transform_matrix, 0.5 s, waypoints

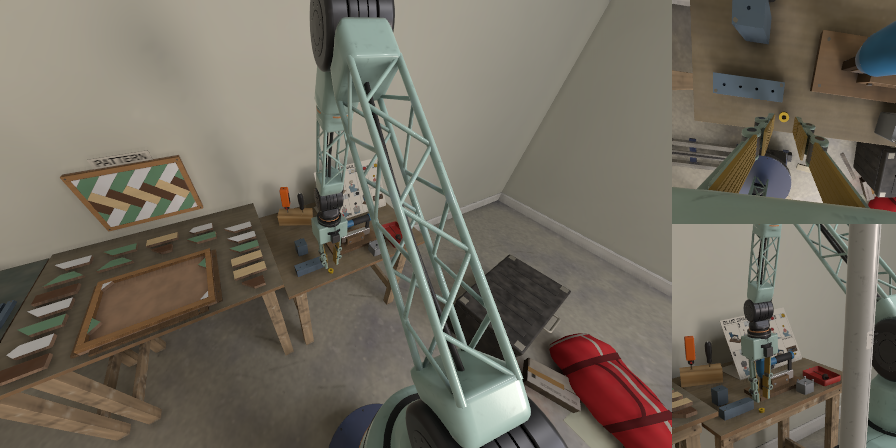R 689 9 78, -1 0 -100, 15 -99 0, 38. Base. Head -18 41. Camera 61 184 867, 72 -23 -66, -30 -95 0
matrix: 0.989 0.149 -0.009 0.689 0.149 -0.989 -0.003 0.009 -0.009 0.001 -1.000 0.078; gripper: 0.038
base: 0.000 0.000 0.000
head: -0.310 0.719

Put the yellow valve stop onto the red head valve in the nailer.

matrix: 0.989 0.149 -0.002 0.689 0.149 -0.989 0.000 0.008 -0.002 0.000 -1.000 0.025
head: -0.311 0.719
